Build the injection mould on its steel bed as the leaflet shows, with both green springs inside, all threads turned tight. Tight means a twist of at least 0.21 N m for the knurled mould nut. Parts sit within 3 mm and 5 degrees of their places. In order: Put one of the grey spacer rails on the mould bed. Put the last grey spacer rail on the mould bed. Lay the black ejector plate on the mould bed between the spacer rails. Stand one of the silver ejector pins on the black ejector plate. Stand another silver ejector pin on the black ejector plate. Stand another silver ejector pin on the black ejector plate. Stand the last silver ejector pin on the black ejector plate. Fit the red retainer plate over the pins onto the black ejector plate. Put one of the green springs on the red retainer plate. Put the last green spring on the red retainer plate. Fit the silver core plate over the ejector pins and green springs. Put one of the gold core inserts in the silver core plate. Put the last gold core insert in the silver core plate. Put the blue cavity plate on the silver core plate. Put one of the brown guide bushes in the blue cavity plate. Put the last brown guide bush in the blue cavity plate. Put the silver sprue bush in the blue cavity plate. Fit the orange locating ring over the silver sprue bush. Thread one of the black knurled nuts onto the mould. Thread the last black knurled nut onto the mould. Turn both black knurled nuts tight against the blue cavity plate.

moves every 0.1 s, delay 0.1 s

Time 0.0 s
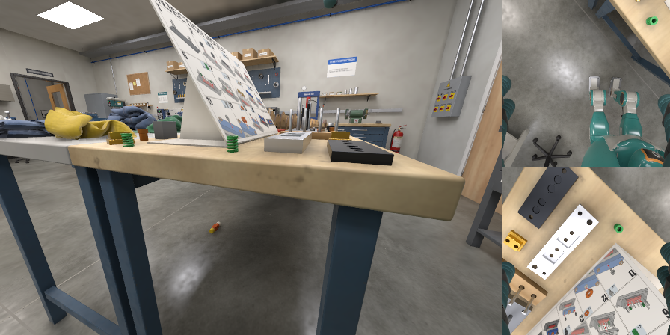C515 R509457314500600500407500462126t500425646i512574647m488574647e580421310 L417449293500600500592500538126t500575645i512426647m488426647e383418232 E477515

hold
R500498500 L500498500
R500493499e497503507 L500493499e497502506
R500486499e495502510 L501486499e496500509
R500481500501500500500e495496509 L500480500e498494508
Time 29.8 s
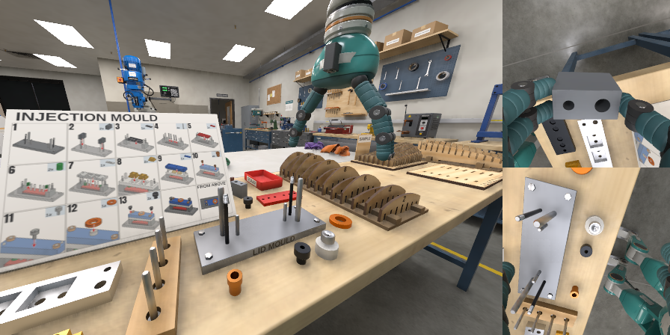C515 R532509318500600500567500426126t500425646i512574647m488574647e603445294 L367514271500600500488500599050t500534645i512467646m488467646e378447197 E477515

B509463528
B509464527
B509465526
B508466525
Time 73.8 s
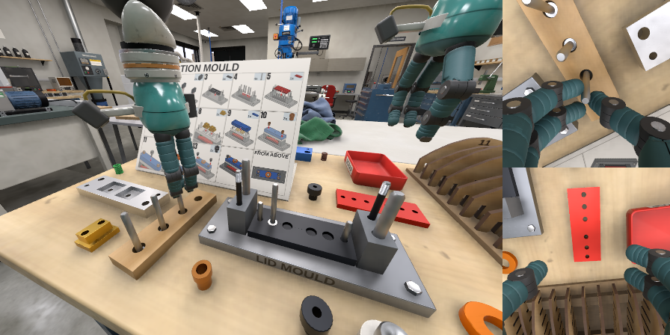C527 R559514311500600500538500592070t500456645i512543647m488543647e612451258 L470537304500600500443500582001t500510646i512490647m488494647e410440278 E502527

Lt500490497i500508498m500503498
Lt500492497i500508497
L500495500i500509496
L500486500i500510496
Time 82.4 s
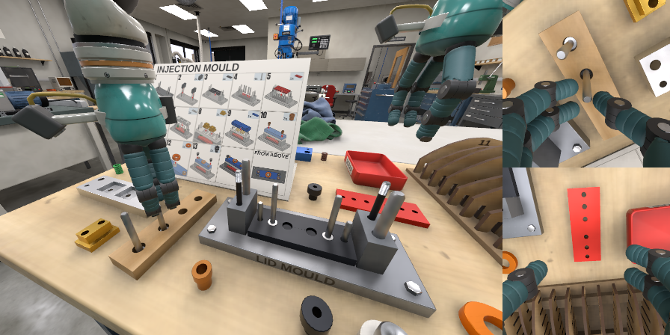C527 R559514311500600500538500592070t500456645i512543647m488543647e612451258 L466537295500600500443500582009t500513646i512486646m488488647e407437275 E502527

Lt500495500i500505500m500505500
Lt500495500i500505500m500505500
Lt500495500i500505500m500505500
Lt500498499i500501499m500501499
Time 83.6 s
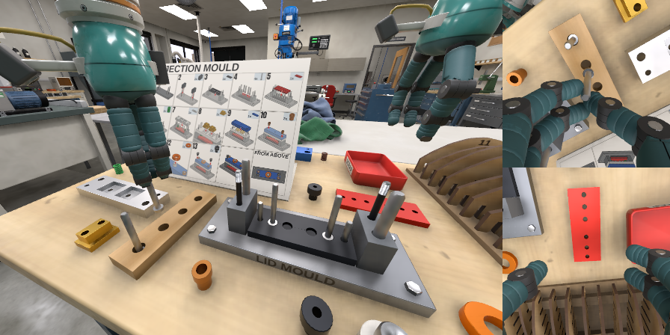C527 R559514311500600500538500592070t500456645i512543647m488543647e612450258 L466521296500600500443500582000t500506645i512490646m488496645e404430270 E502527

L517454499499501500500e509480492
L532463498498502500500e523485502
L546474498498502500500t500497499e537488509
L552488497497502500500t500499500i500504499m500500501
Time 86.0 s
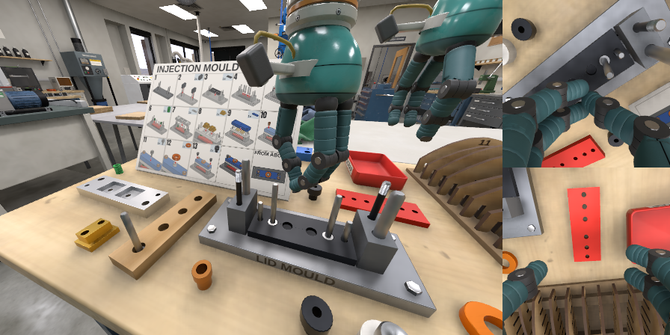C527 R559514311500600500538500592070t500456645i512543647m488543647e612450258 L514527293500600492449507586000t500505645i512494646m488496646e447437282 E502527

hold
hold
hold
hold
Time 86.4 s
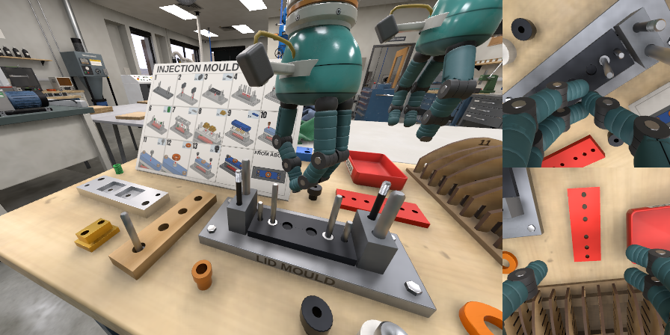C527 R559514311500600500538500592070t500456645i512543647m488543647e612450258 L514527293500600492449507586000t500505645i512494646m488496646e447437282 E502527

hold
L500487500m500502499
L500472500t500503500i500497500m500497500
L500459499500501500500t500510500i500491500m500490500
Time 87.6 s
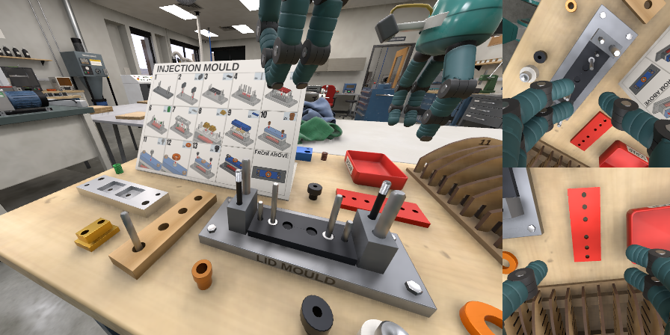C527 R559514311500600500538500592070t500456645i512543647m488543647e612450258 L503498293500600496484504599022t500520645i512481647m488481646e433424275 E502527

L481500500502518500500
L481500500501518499500
L482500500501518499500
L483500500501518500500
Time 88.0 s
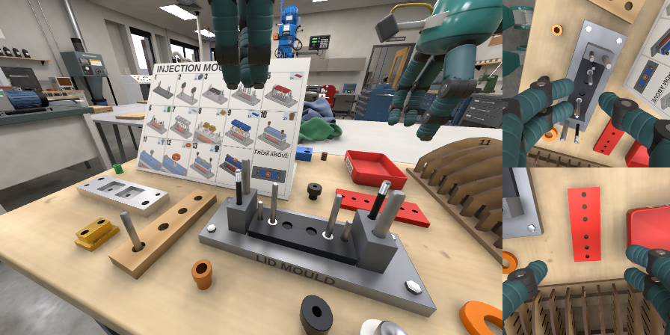C527 R559514311500600500538500592070t500456645i512543647m488543647e612450258 L495498293500600498511502599022t500520645i512481647m488481646e424425275 E502527

L483500500502517501500
L486500500501514501500
L491500500501510500500
L495500500500505500500
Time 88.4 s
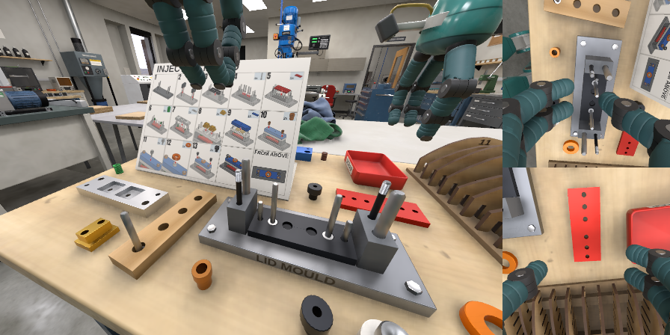C527 R559514311500600500538500592070t500456645i512543647m488543647e612450258 L489498293500600500532500595022t500520645i512481647m488481646e418426274 E502527

hold
hold
hold
L489500500
L475500500
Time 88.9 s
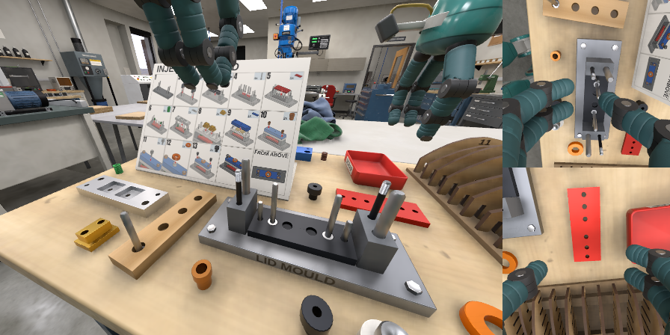C527 R559514311500600500538500592070t500456645i512543647m488543647e612450258 L488498293500600500533500594022t500520645i512481647m488481646e416426274 E502527

L462501500
L454502500e460502482
L452503501e460503479
L455504501e463505479
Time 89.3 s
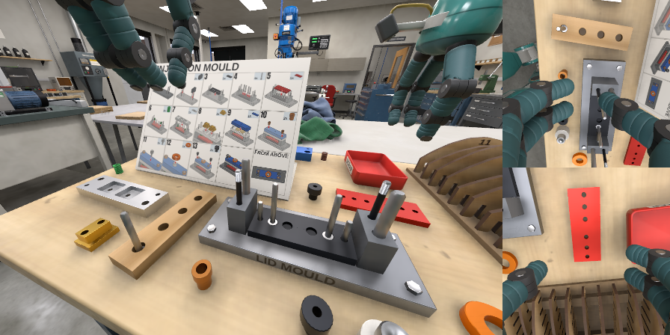C527 R559514311500600500538500592070t500456645i512543647m488543647e612450258 L472498293500600500533500594022t500520645i512481647m488481646e400428266 E502527

L464505500
L474505500
L487502500
L496501500
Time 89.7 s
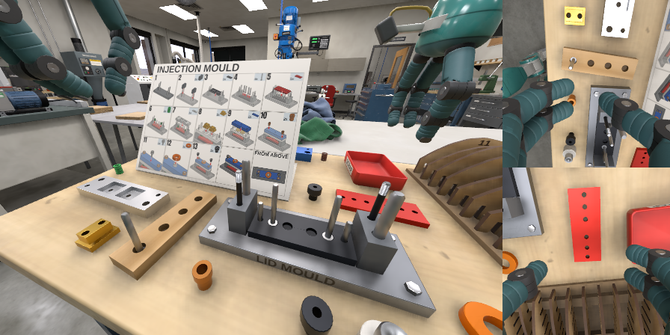C527 R559514311500600500538500592070t500456645i512543647m488543647e612451258 L458500293500600500533500594022t500520645i512481647m488481646e391430261 E502527

hold
hold
E502502
E518517
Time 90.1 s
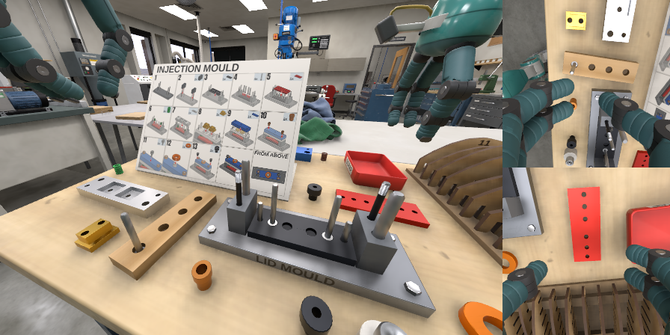C527 R559514311500600500538500592070t500456645i512543647m488543647e612451258 L457501293500600500533500594022t500520645i512481647m488481646e391430261 E502527

E547545
E579575
E600594
E602595
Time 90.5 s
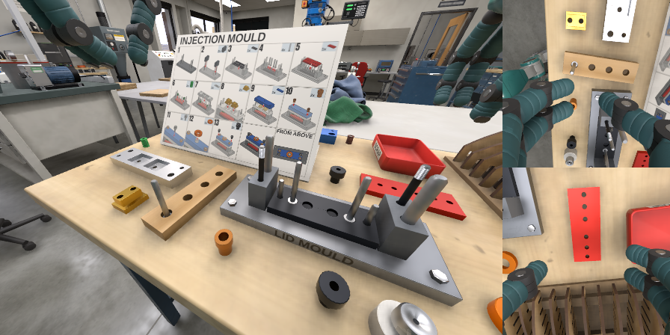C539 R576509297500600500557500582070t500456645i512543647m488543647e616446235 L473496302500600500552500585022t500520645i512481647m488481646e401425284 E514539

E583577
hold
hold
hold
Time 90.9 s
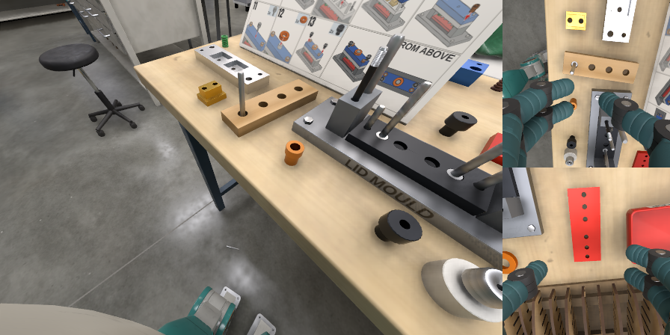C557 R595503272500600500581500559070t500456645i512543647m488543647e612439199 L499489310500600500577500563022t500520645i512481647m488481646e425419317 E533556

hold
hold
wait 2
B499501499
B493504495
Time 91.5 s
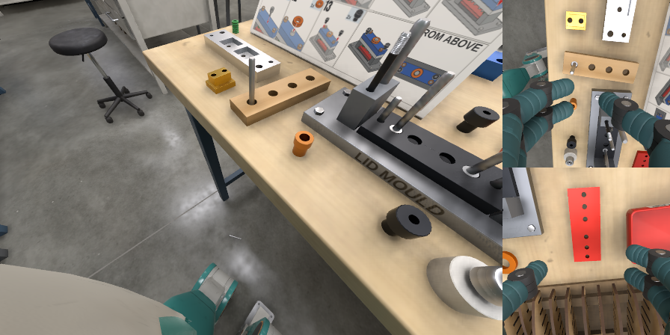C558 R596502271500600500582500558070t500456645i512543647m488543647e612439198 L500488310500600500578500562022t500520645i512481647m488481646e427418318 E534557

B483509488
B472515481
B462521475
B454526469
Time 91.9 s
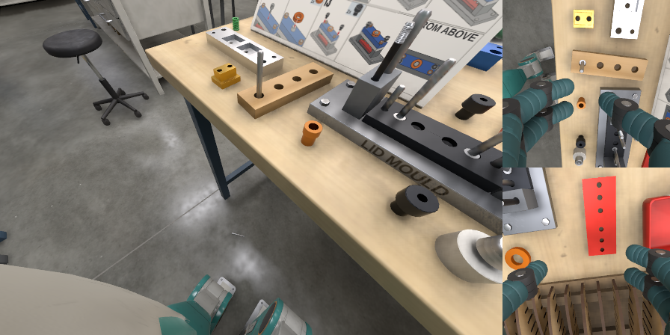C558 R596502271500600500582500558070t500456645i512543647m488543647e611438198 L500488310499600500578500562022t500520645i512481647m488481646e426418318 E534557

B449530465
B446532462
B444532461
B444532461
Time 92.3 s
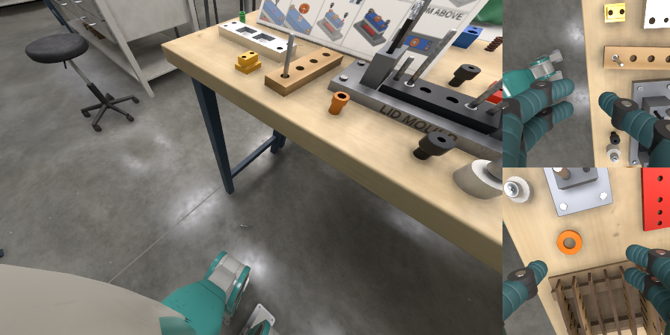C558 R596502271500600500582500558070t500456645i512543647m488543647e612439198 L500489310499600500578500562022t500520645i512481647m488481646e427418318 E534557

B447530464
B452528467
B459524471
B467519477
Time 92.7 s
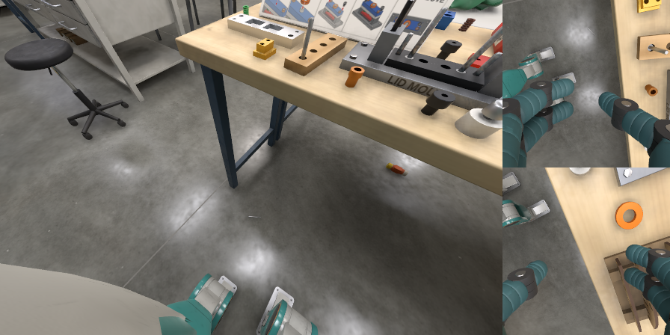C557 R596502271500600500582500558070t500456645i512543647m488543647e612439198 L500488310500600500578500562022t500520645i512481647m488481646e427418319 E534557

B476513484
B487507491
hold
hold
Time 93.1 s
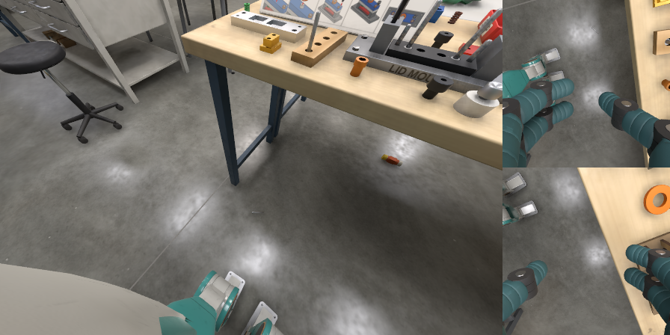C557 R596502271501600500582500558070t500456645i512543647m488543647e612439198 L500488310500600501578500562022t500520645i512481647m488481646e427418319 E534557

hold
hold
hold
hold
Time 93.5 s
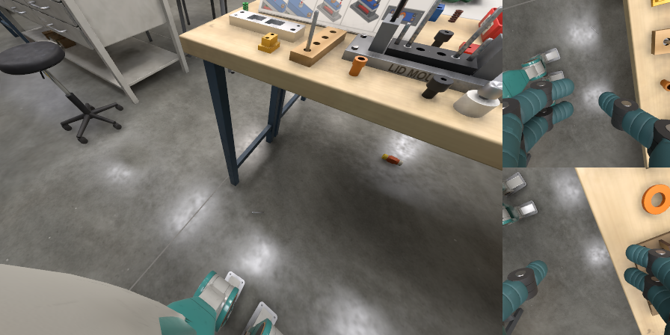C558 R596502271500600500582500558070t500456645i512543647m488543647e612439198 L500488310500600500578500562022t500520645i512481647m488481646e427418318 E534557

hold
hold
hold
hold
Lt500502501i500498500m500498501
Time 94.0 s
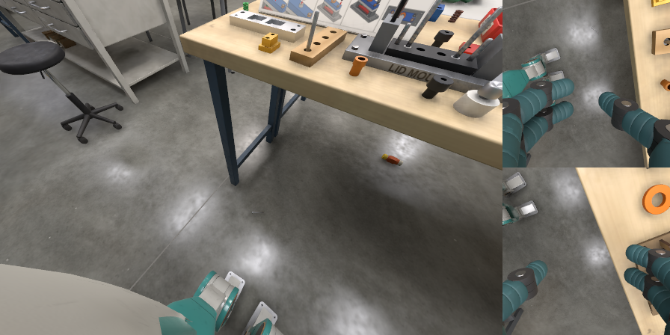C558 R596502271500600500582500558070t500456645i512543647m488543647e612439198 L500488310500600500578500562022t500520645i512481647m488481646e427418318 E534557

Lt500514505i500486504m500486504
Lt500534506i500470504m500467505
Lt500544502i500454501m500453501
Lt500540496i500457496m500462497
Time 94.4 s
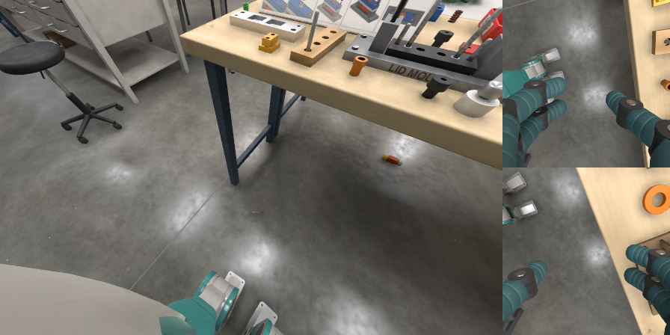C558 R596502271500600500582500558070t500456645i512543647m488543647e612439198 L500488310500600500578500562062t500540651i512463651m488461652e427418318 E534557

Lt500525495i500471495m500473495
Lt500515495m500487496
hold
hold
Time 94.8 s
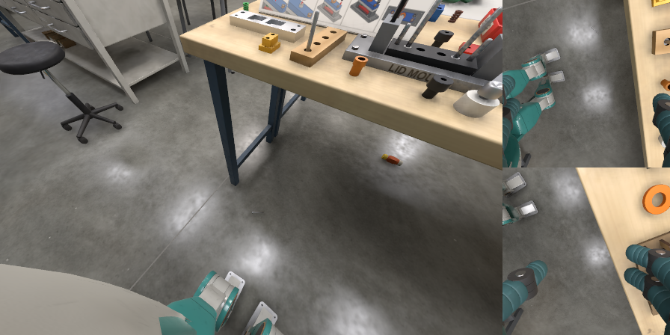C558 R596502271500600500582500558070t500456645i512543647m488543647e612439198 L500488310500600500578500562126t500574646i512427647m488428647e427418318 E534557

Lt500501500
R500501494 L494502501500498500500t500491500i500507500m500507500
R502503483 L483507503500495500500t500487501i500512500m500512500
R503505469 L471514505500490500500t500488500i500511500m500511500
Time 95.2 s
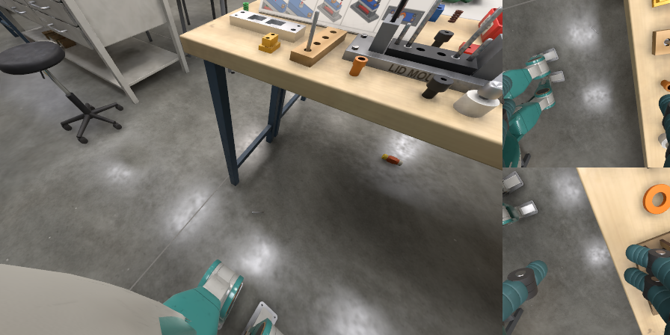C558 R596503269500600500582500558070t500456645i512543647m488543647e612438195 L498489310500600500577500564124t500571646i512430647m488430647e423419318 E534557

R503508457 L461523507500486500500t500491499i500511499m500510499
R504509450 L461532506500484499500t500493500i500511500m500511500
R504510448 L469542505500484500500t500494500i500511500m500511500
R504514450 L480549504500486500500t500494500i500512500m500512500
